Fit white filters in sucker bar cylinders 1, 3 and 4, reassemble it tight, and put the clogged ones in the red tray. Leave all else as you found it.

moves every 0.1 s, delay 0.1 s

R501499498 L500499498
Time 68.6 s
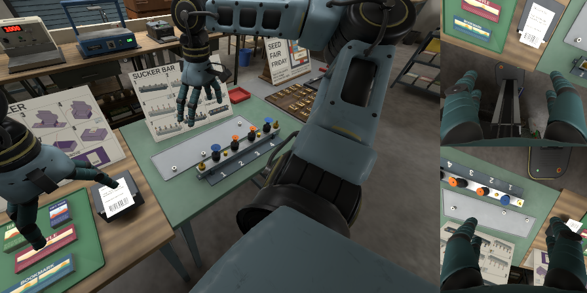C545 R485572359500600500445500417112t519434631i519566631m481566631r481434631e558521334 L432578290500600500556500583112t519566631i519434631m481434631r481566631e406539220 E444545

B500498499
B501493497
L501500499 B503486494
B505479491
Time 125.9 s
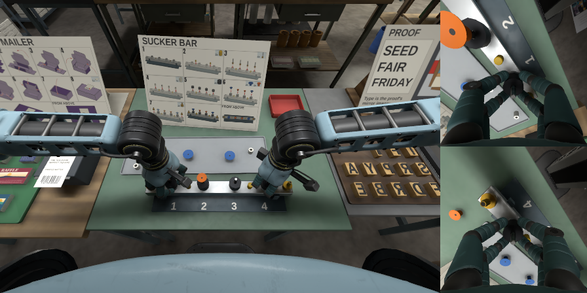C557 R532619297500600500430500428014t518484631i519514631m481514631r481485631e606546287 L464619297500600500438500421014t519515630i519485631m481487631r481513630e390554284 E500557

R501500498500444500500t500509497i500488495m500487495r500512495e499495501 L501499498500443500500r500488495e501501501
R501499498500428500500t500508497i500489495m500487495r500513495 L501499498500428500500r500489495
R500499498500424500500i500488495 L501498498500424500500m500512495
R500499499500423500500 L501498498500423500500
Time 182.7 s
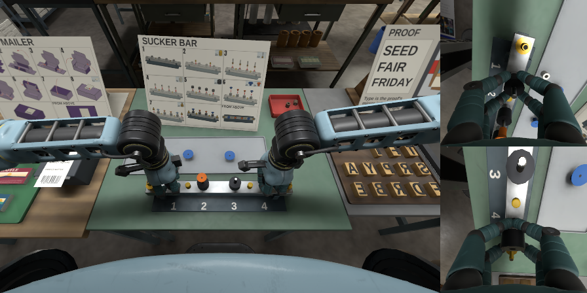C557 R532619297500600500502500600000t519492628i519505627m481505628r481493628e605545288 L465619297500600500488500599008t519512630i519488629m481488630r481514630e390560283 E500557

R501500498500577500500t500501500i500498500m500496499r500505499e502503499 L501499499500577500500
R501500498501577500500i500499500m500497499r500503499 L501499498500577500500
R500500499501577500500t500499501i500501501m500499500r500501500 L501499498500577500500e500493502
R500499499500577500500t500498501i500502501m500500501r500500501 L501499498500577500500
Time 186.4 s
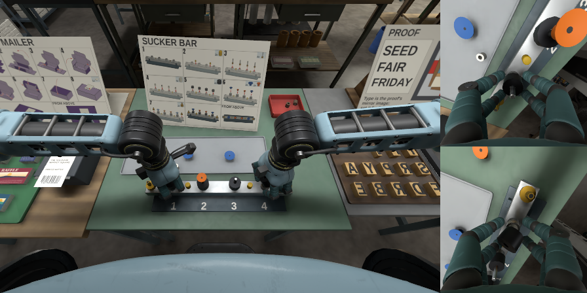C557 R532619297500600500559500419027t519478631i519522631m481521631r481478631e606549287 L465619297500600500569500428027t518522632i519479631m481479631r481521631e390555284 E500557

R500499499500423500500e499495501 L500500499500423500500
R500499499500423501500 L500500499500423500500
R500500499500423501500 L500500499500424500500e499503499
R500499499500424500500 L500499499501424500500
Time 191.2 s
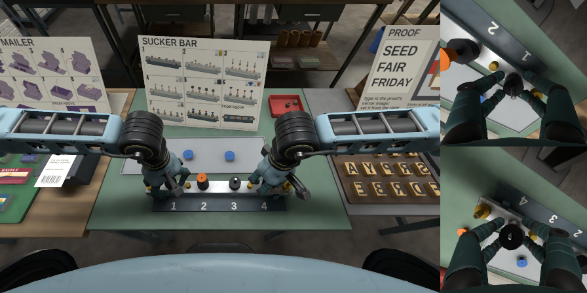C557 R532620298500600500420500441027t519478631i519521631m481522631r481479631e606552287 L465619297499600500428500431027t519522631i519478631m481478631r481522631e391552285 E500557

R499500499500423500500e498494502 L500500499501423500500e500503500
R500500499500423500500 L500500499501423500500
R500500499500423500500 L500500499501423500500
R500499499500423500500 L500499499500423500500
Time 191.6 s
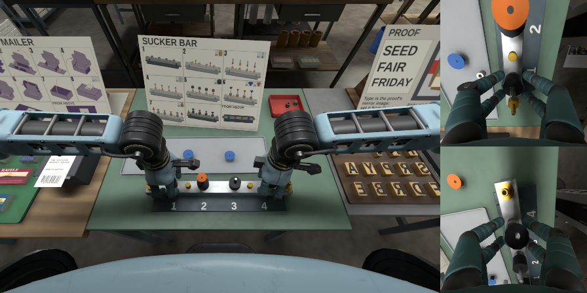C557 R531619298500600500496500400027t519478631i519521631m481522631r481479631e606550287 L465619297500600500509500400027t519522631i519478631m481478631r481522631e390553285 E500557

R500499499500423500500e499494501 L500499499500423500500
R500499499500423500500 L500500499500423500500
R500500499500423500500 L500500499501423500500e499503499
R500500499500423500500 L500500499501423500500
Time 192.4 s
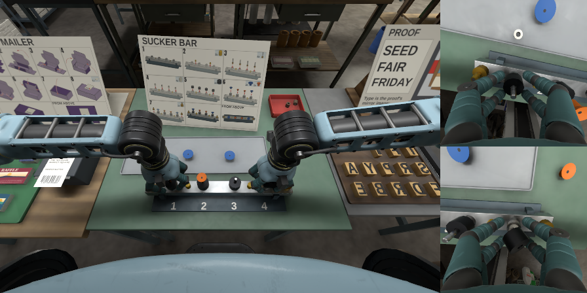C557 R531619298500600500598500518027t519478631i519521631m481522631r481479631e605546288 L464619297500600500595500531027t519522631i519478631m481478631r481522631e390557284 E500557

R501499499500423500500t500505500i500495500m500495500r500506500 L500499499501423500500t500495500i500504500m500505500r500496500e500505499
R501500499500423500500 L500500499500423500500
R500500499500423500500t500505500i500495500m500495500e499495501 L500500500500423500500t500495500i500504500m500505500
R500500499500423500500t500505500i500495500m500495500r500505500 L500500499500423500500t500495500i500504500m500505500r500496500
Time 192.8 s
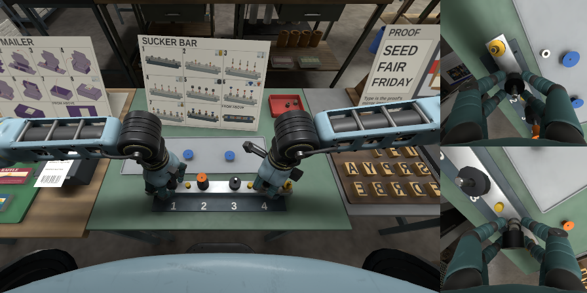C557 R532619297500600500547500588021t519482631i519518631m481519631r481482631e605546288 L464619297500600500535500594022t519518631i519481631m481481631r481519631e389559283 E500557

R500500499500423500500t500502499i500497499m500497499r500504499 L500500499500423500500t500498500i500504500m500505500r500496500e502504500
R500499499500423500500t500506498i500492497m500491497r500509497 L500500499500423500500t500501500i500504500
R500499499500431500500t500502499i500497499m500497499r500503499 L501500498500432500500t500498499i500501500m500502499r500499500
R500500499500473500500t500505498i500493497m500492497r500508497e499496501 L500500498500473500500t500494498i500506498m500508497r500494498
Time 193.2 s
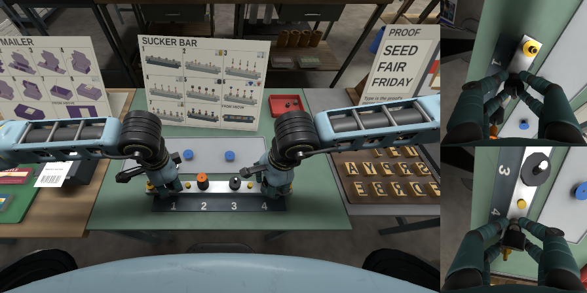C557 R532619297500600500450500587009t519487630i519512630m481512630r481489630e605544288 L464619297500600500440500580015t519516631i519485631m481486631r481515631e390561282 E500557

R500500499500521500500t500507497i500489496m500489495r500511495 L500499499500521500500t500489496i500512495m500514494r500488495
R500500499500557500500t500508497i500488495m500488495r500513494 L500499499500556500500m500513495r500488495
R500499498500572500500t500506498 L500499499500572500500i500511495m500513494r500486494
R500499498500576500500t500494503i500509504m500508504r500491503e501504500 L500499499500576500500i500512495m500513494r500486494e499492502
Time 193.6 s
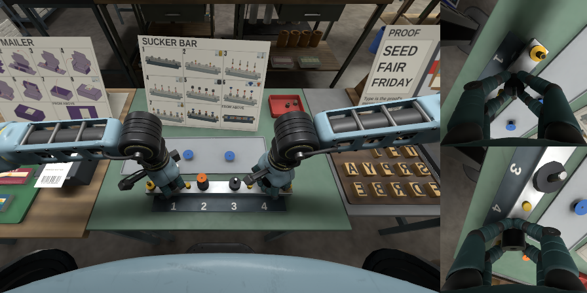C557 R532620297500600500469500595000t519493628i519505627m481506628r481495628e605545288 L465620297500600500457500590009t519512630i519488630m481489630r481514630e390561282 E500557

R500500499500577500500t500493504i500511505m500510504r500489504 L500499499500577500500
R500500499500577500500t500492504i500511505m500510504r500489504 L500499499500577500500
R500500499501577500500t500498501i500505502m500504501r500496502e500503500 L500499499500577500500
R500500499501577500500i500499500m500499500r500501500 L501499499500577500500
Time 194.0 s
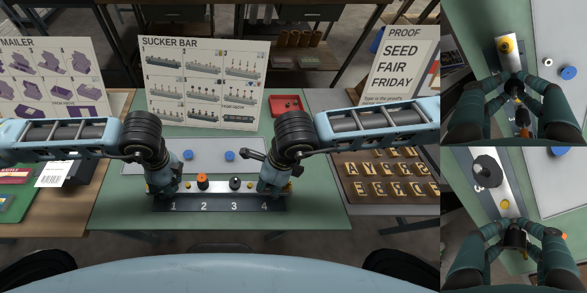C557 R531619297500600499555500584013t519485632i519515632m481515632r481485631e605546288 L464620297500600499543500590008t520512630i519488630m481490630r481513630e390559283 E500557

R500500499501577500500 L501499499500577500500e501492503
R501500499500577500500i500498499 L501499499500577500500
R501500499500577500500 L501499499500577500500
R501500499500577500500e500503500 L501499498500577500500
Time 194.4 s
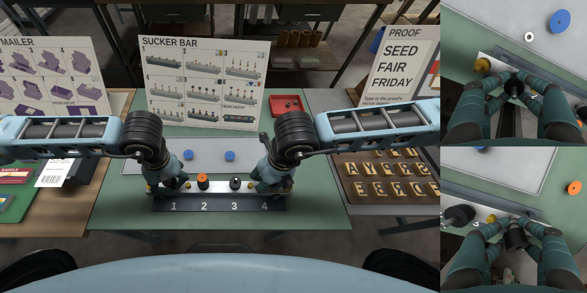C557 R532619297500600500598500521011t519486631i519514632m481513631r481486631e606547288 L465620297500600499594500534008t520512630i519488630m481490630r481512629e390557284 E500557

R501500499500577500500 L501499498500577500500i500513494m500511495r500489495
R500500499500577500500 L501499498500578500500
R500500498500577500500 L501499498499578500500
R501499498501577500500e500504500 L501499498499577500500
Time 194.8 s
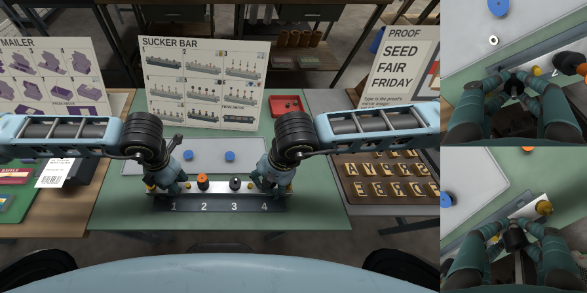C557 R532620297500600500577500436011t519486631i519513631m481513631r481487631e606549287 L464620297500600500585500447008t520512630i519488630m481490630r481512629e390556284 E500557

R501499498500577500500 L501499498499577500500e501493502
R500499499500577500500 L501499498500577500500
R500500499500577500500 L501499497500577500500
R500500499500577499500 L501499497500577500500
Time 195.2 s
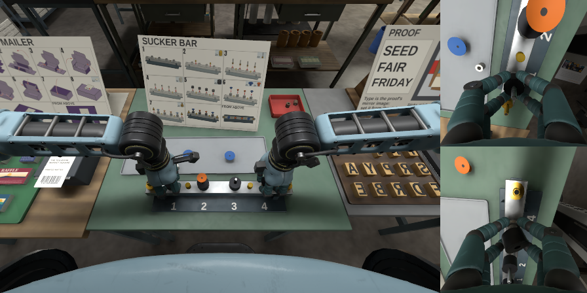C557 R532620297500600500498500400011t519486631i519513631m481513631r481487631e606550287 L464620297500600500512500401007t520511629i519488630m481490630r481512629e390554284 E500557

R501500499500577500500t500495500i500506500m500506500r500494500e501505499 L501499497499577500500t499495499i501510496m501508497r501492497
R501500498500577500500t500492500i500508500m500509500r500492500 L501498498499577501500t500499500i500503499m500503499r500497499
R500500498500573500500m500508500 L501498498499573501500t500501500i500499500m500499500r500501500
R500500498500552500500 L501499498500553500500t500504500i500497500m500497500r500503500
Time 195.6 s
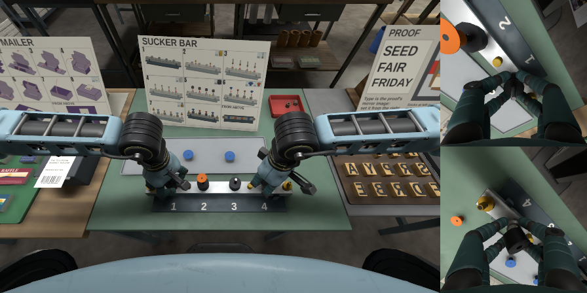C557 R532620297500600500421500439018t519483631i519517631m481517631r481483631e606552286 L465620297500600500430500429007t520511630i519488630m481489630r481513630e390552284 E500557

R500499499500528500500i500502500 Lt500505500i500495500m500495500r500505500
Rr500499500 Lt499508500i500493500m500491500r500507500
Lt499508501i500494501m500490501r500508501
Lt499505501m500491500r500506501
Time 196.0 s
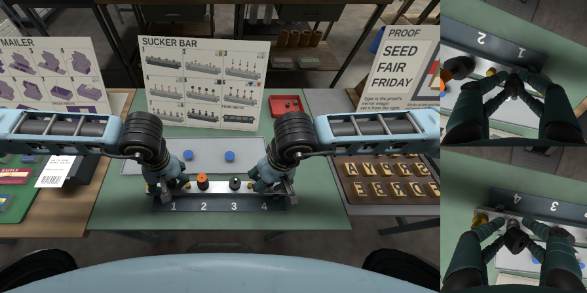C557 R531620297500600500402500481027t519479631i519521631m481521631r481479631e606553287 L465620297500600500405500468018t520516630i519483630m481484630r481518630e390552285 E500557

Lm500497501r500501501
R500500499500487500500 L499500499500487500500e502497501
R500500499500463500500e500496501 L499500499500463500500m500502500
R500500499500441500500 L500499499500442500500
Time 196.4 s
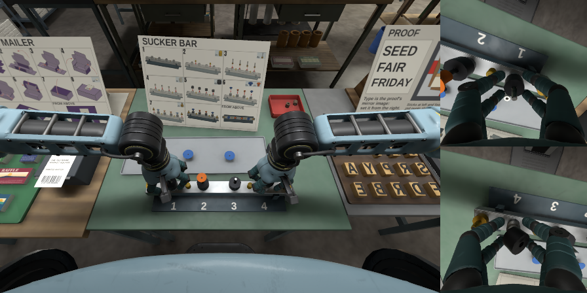C557 R531620297500600500402500478027t519478631i519521631m481522631r481479631e606553287 L465620297500600500406500465026t519521631i519479631m481477631r481522631e390552285 E500557

R500499499500429500500e499491502 L500499499500429500500
R500499499500425500500 L500499499500425500500
R500500499500424500500 L500500499500424500500
R500500499500424500500 L500500499500423500500
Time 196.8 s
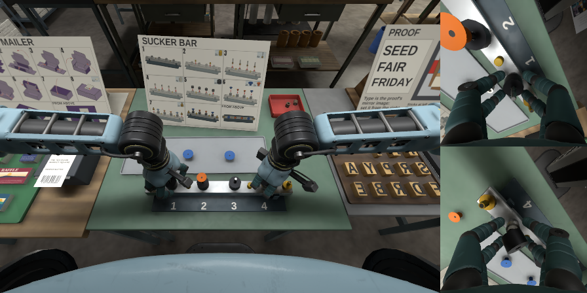C557 R531620297500600500443500418027t519478631i519521631m481522631r481479631e606551287 L465620297500600500454500411026t519521631i519479631m481478631r481521631e390552285 E500557

R500500499500423500500e498495502 L500500499501423500500
R500499499500423500500 L500500499501423500500
R500499499500423500500 L500499499501424500500e499503499
R500499499500424500500 L500499498500424500500
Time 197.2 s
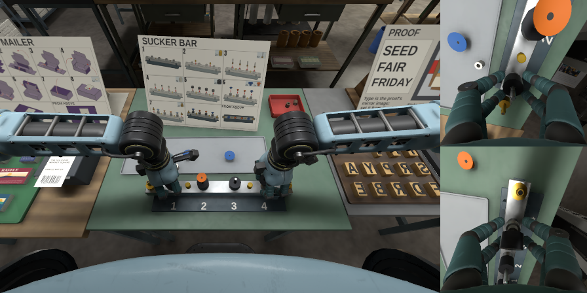C557 R532620297500600500528500404027t519478631i519521631m481522631r481479631e606550287 L465620297500600500540500409026t519521631i519479631m481478631r481521631e390555284 E500557

R500500499500424500500 L500499499500424500500
R500500499500424501500e499495500 L500500499500424500500
R500500499500424501500 L500500499501424500500
R500499499500424500500 L500500499501423500500e500504499
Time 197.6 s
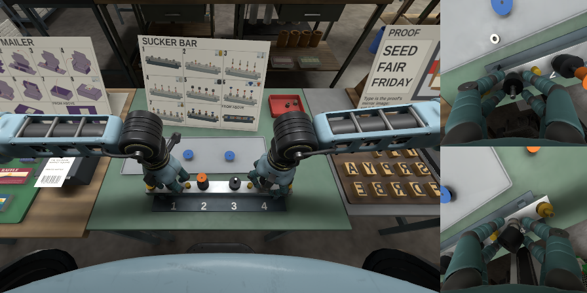C557 R531620297500600500592500461027t519478631i519521631m481522631r481479631e605548288 L465620297500600499596500474026t519521631i519479631m481478631r481521631e390556284 E500557

R500499499500423500500 L500499499501423500500
R500499499500423500500 L500500499500423500500
R500500499500423500500e501496500 L500500499500424500500
R501500499500424500500 L500500499500424500500e499504499
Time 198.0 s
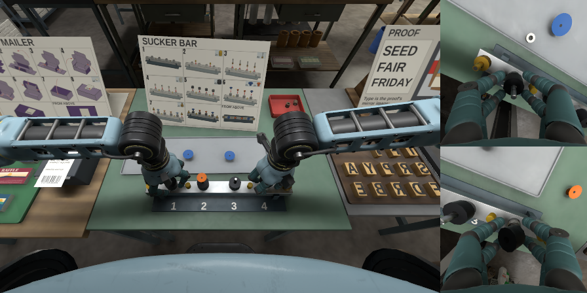C557 R531620297500600500588500548027t519478631i519521631m481522631r481479631e605547288 L465620297500600500581500559026t519521631i519479631m481478631r481521631e390558283 E500557

R501500499500424500500 L500500498500424500500
R500499499500424500500 L500499499500423500500
R500499499500423500500 L500499499500423500500
R500499499500423500500e498493501 L500500499500423500500
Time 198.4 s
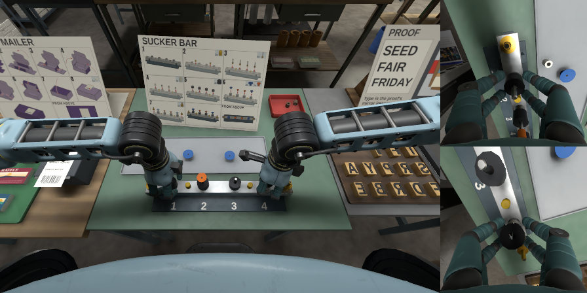C557 R532620297500600500518500598027t519478631i519521631m481522631r481479631e605545288 L465620297500600500505500600026t519521631i519479631m481478631r481521631e389560283 E500557

R500500499500423500500 L500500499500424500500
R500500499500424500500t500506500i500495500m500495500r500506500 L500500499500424500500t500495500i500505500m500505500r500495500e501504500
R500500499499424500500 L500500499500424500500
R500499499499437500500t500506500i500495500m500495500 L500499499500437500500r500495500
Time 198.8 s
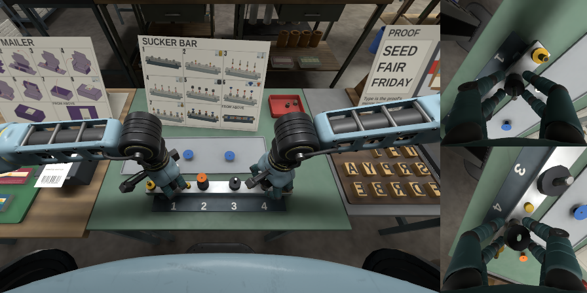C557 R532620297500600500435500576025t519479631i519521631m481521631r481479631e605543288 L464620297500600500426500567025t519521631i519480631m481479631r481521631e390562282 E500557

R500499499500460500500t500504500i500495500m500494500r500505500 L500499499500460500500t500495500i500505500m500505500r500495500
Rt500504498i500495498m500495498r500505498 Lt500499500i500501500m500501500r500498500
Rt500502500i500497500m500497500r500502500 L500500499t500497499i500506498m500506498r500493498
R500500499r500501500 Lt500494497i500510495m500511495r500489495
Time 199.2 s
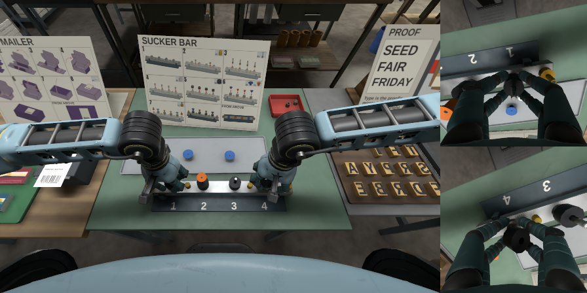C557 R532619297500600500404500529012t519486631i519515631m481514631r481486631e605543288 L464619297500600500401500517014t519515631i519485631m481484631r481516631e390563282 E500557

Lt500496498i500507497m500508497r500492497
Lt500497498i500506497m500508497r500492496
R500500499500503500500 L500499498500503500500t500496499i500508497m500509497r500490496
R500499499500523500500 L500499498500523500500t500495498i500509496m500510496r500489495
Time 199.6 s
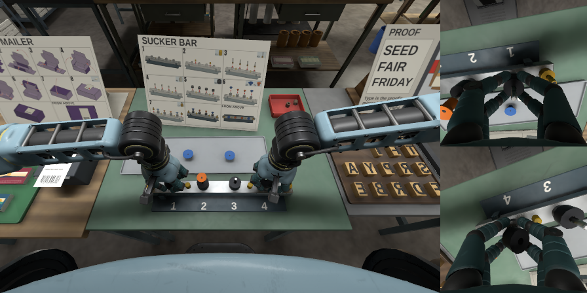C557 R532619297500600500404500528010t519487631i519514631m481513631r481487631e604543288 L464620297500600500401500516009t519513629i519488629m481487630r481513630e390563282 E500557

R500499499500547500500e498499501 L500499498500547500500t500494498i500512495m500512495r500487494
R500499499500565500500 L500499498500565500500t499493497i500513494m500514494r500485493
R500500498500573500500 L500499498500574500500t499492497i500515493m500516493r500483492
R500500498500575500500 L500499498500576500500
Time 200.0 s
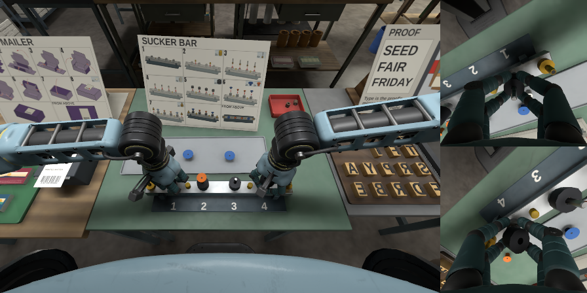C557 R531620297500600500424500565010t519487631i519513631m481513631r481487631e604543288 L465620297500600500416500554006t519511629i519489629m481488629r481513630e390562282 E500557

R500500498500576500500 L500499499500577500500e499492502
R501500499500577500500e501504499 L500499499500577500500
R501500499500577500500 L500499499500577500500
R501500499501577500500 L501499499500577500500
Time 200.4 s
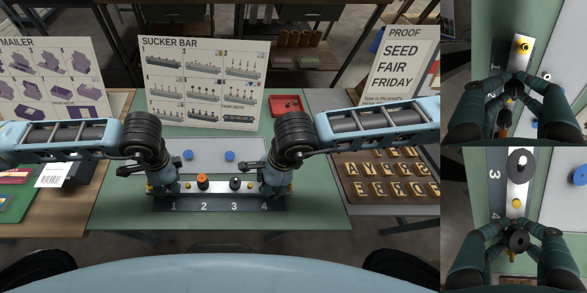C557 R532620297500600500502500600010t519487631i519513631m481513631r481487631e605545288 L464620297500600500489500599005t519511629i519490629m481489629r481513630e390560283 E500557

R500500499501576500500 L501499499500576500500
R500500499501576500500e500503500 L501499499500576500500e501492503
R500499499500576500500 L501498498500576500500
R501499498500577500500 L501499498500577500500
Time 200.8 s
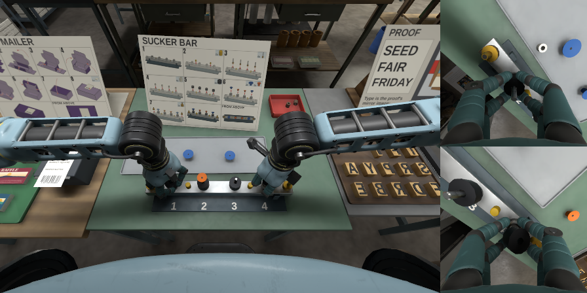C557 R532620297500600500585500552010t519487631i519513631m481513631r481487631e606546288 L465620297500600499578500563005t519511629i519490629m481489629r481512630e390557283 E500557

R501500498500577500500 L501499498500577500500
R501500498500577500500e499503500 L501499498500577500500
R500500499500576500500 L501498498500577500500
R500500499500576500500 L501498498500577500500
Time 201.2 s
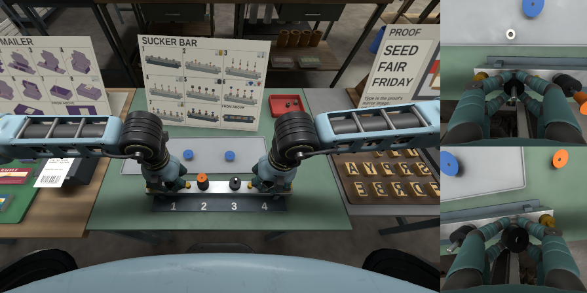C557 R532620297500600500597500476010t519487631i519513631m481513631r481487631e606548287 L464620297500600500599500490005t519511629i519490629m481489629r481512630e390556283 E500557

R500500499500576500500 L501499497500577500500
R501499498501577499500e500504500 L501499497500577500500e501493502
R501500498500577499500 L501499497500577500500
R500499498500577500500 L501499497499576500500
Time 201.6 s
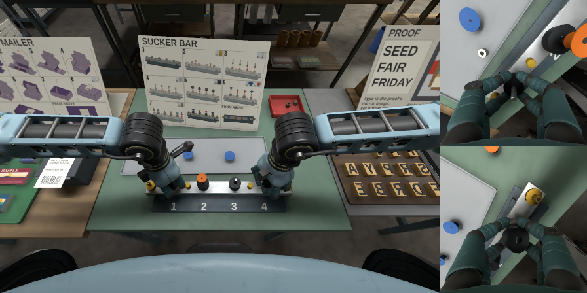C557 R532620297500600500543500410010t519487631i519513631m481513631r481487631e606550287 L464620297500600500554500416005t519511629i519490629m481489629r481512630e390555284 E500557

R500500499500576500500 L501498498499576500500
R500500499500576500500e499505500 L500499498499576500500
R500500499500576500500 L500499498500577500500
R500499498500577500500 L500499498500577500500e500493501
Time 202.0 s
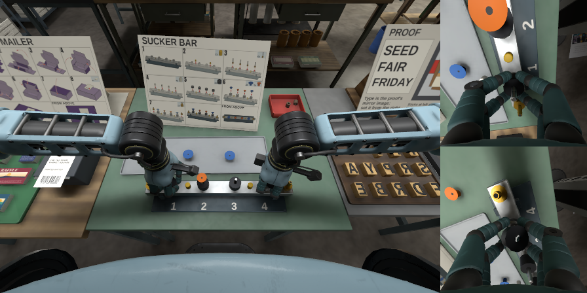C557 R532620297500600500457500410010t519487631i519513631m481513631r481487631e606551286 L465620297500600500469500405005t519510629i519489629m481489629r481512630e390553284 E500557

R500500498500574500500 L500499497500575500500
R500500498500554500500 L501499497500555500500
R500500498500530500500 L500498497500532501500t497499499i500514494m500510495r500486494
R500499498 Lt497503501i500511496m500506497r500488495
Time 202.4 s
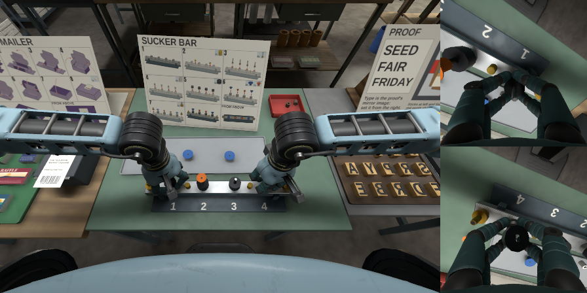C557 R531620297500600500404500471010t519487631i519513631m481513631r481487631e606553286 L464620297500600500409500458000t521504627i519489629m481493628r481512629e390551284 E500557

Lt497505501i500508497m500501498r500490496
L499498496500502500500t496507502i500505498m500498500r500493497
Lt496508502i500503498m500496500r500495498
Lt497506502i500505498m500499500r500494498
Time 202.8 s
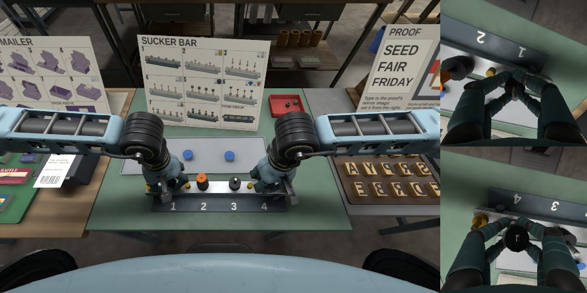C557 R531620297500600500402500481010t519487631i519513631m481513631r481487631e606553286 L465620297500600500405500467001t522505627i519488630m481494628r481513630e391551285 E500557

Lt498498499i500511495m500505497r500489495
Rt500492500i500508500m500508500r500492500 Lt498495498i500517493m500510495r500484493
R500499499t500490500i500509500m500509500r500490500 Lm500510495
R500498499
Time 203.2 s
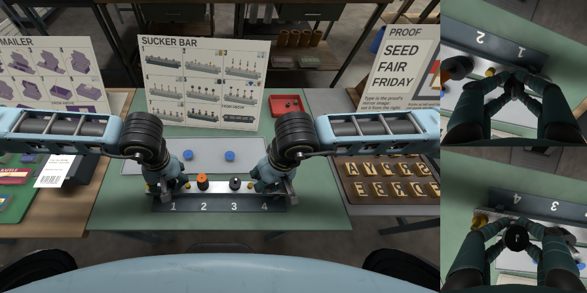C557 R532620297500600500402500481017t519483631i519516631m481516631r481484631e607553286 L465620297500600500405500468005t521508628i519488629m481493628r481512629e391551284 E500557

Li500516493
hold
hold
R500499498500493500500t500501500r500501500e500496501
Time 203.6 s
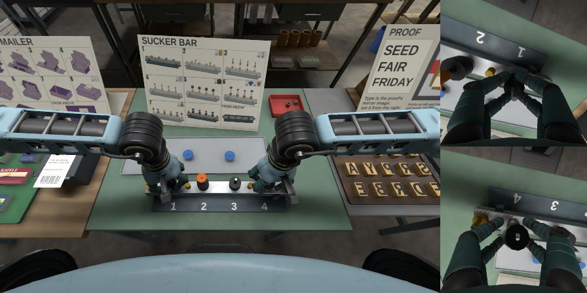C557 R532619297500600500402500481029t519477631i519522631m481522631r481477631e607553286 L465620297500600500405500468005t521508628i519488629m481493628r481511629e391551284 E500557

R500500498500471500500i500499500m500499500
R500500498501447500500
R500500498501431500500e498494502
R500500498500425500500t500506500i500495500m500495500r500505500
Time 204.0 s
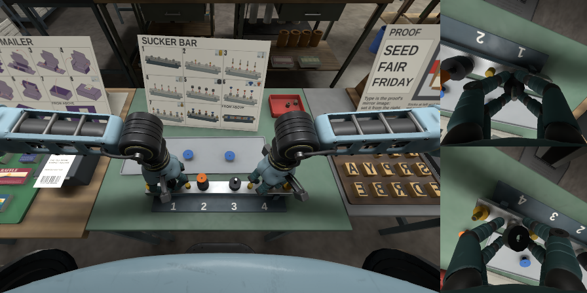C557 R532620297500600500416500446027t519478631i519522631m481521631r481478631e606552286 L465620297500600500405500468005t521508628i519488629m481493628r481511629e391551284 E500557

R500500498500424500500i500495500m500495500
R500499498500423500500t500506500i500495500m500495500r500505500
R500499498500423500500t500505500i500495500m500495500r500505500e499494502
R500499498500438500500t500502499i500498499m500498499r500501499
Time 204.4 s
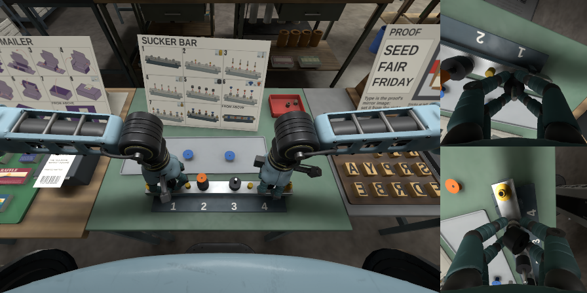C557 R531620297500600499489499401016t519484631i519517631m481517631r481483631e606551286 L465620297500600500405500468005t521508628i519488629m481493628r481511629e391551284 E500557

R500500499501483500500t500506497i500492497m500492497r500508497
R500500499501529500500t500502500i500498500m500498500r500501500
R501500498501560500500t500505499i500492498m500492498r500508498e501504499
R501500498500573500500t500508497i500487495m500487495r500513495
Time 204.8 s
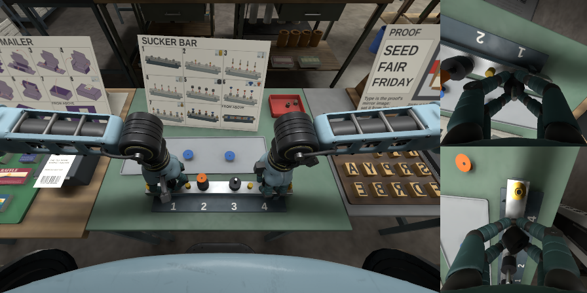C557 R531620297500600500503500400007t519489630i519512630m481512630r481487630e606550287 L465620297500600500405500468005t521508628i519488629m481493628r481511629e391551285 E500557

R500500498500576500500t500498501i500502501m500502501r500499501
R500499498500577500500e500504500
R500499499500577500500
R500499498500570500500
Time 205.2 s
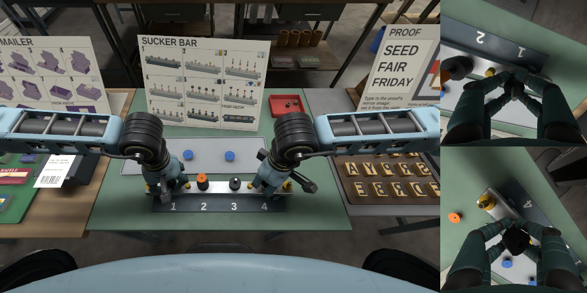C557 R532620297500600500418500443008t519488631i519512631m481512631r481488630e606552286 L465620297500600500405500468005t521508628i519488629m481493628r481511629e391551284 E500557

R500500498500547500500
R500500498500524500500
hold
hold
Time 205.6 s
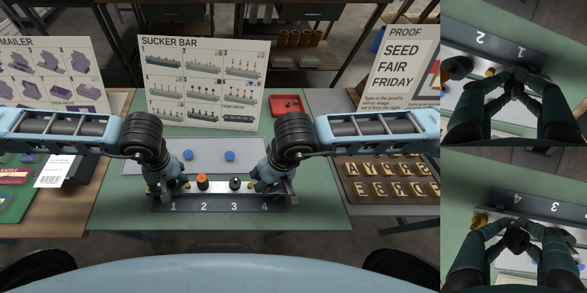C557 R531620297500600500402500480010t519487631i519513631m481513631r481487631e606553286 L465620297500600500405500468005t521508628i519488629m481493628r481511629e391551284 E500557

hold
hold
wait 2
R501499498
hold
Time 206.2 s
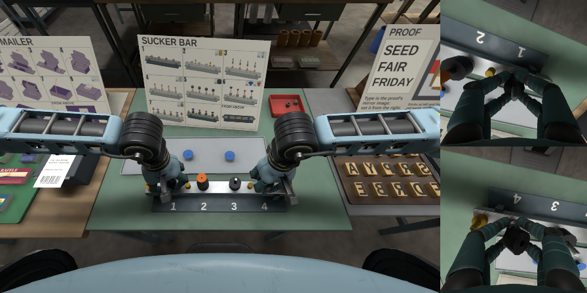C557 R531620297500600500402500481010t519487631i519513631m481513631r481487631e606553286 L465620297500600500405500468005t521508628i519488629m481493628r481511629e391551284 E500557

hold
R500499498
hold
hold
hold
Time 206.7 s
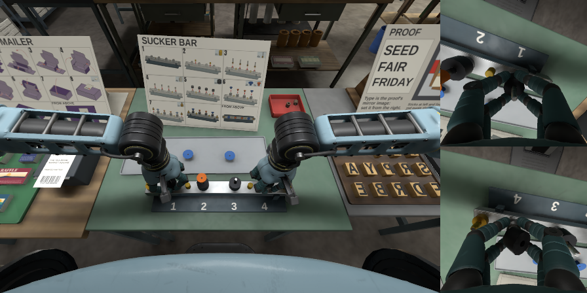C557 R532620297500600500402500481010t519487631i519513631m481513631r481487631e606553286 L465620297500600500405500468005t521508628i519488629m481493628r481511629e391551284 E500557

R500499498t500493500i500507500m500507500r500493500
R500498498t500490500i500510500m500509500r500490500
Lt498495498i499516493m499510495r499486494
Ri500505500m500505500
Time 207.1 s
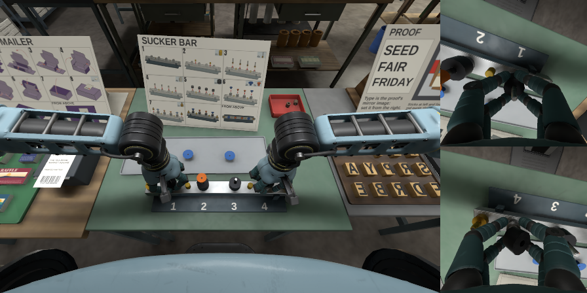C557 R532620297500600500402500481019t519482631i519517631m481518631r481482631e606553286 L465620297500600500405500468005t521508628i519488629m481493628r481511629e391551284 E500557

hold
R500499499500496500500t500501500i500499500m500501500r500501500
R500500499500475500500i500499500m500499500r500501500
R500500498500451500500m500499500e498495502
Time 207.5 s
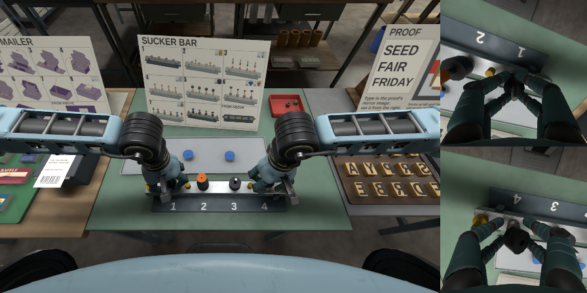C557 R532619297500600500402500480029t519478631i519522631m481522631r481477631e606553286 L465620297500600500405500468005t521508628i519488629m481493628r481512629e391551284 E500557

R500500498500434500500
R500499498500426500500t500506500i500495500m500495500r500504500
R500500498500424500500m500495500 Li499516493m499509495r499487494
R500500498500423501500t500506500i500495500m500495500r500504500e499494501 Li499515493m499509495r499487494
